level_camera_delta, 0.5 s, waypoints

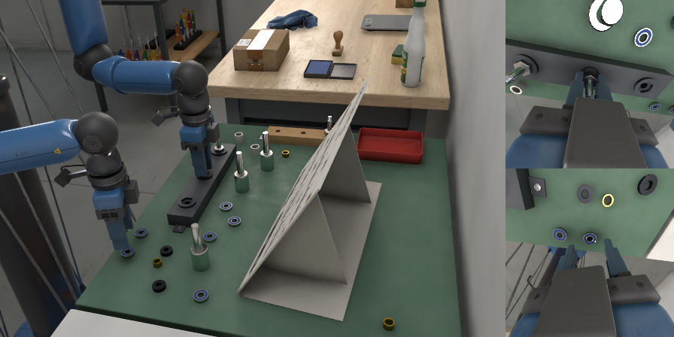R -297 614 750, 0 100 0, 7 0 -100, 50. L -158 616 978, 0 100 0, -27 0 -96, 23. Base. Camera 669, -4 54 84, 100 7 0

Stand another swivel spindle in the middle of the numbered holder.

R500500500500500500500 L501506500500500500515 B500500500
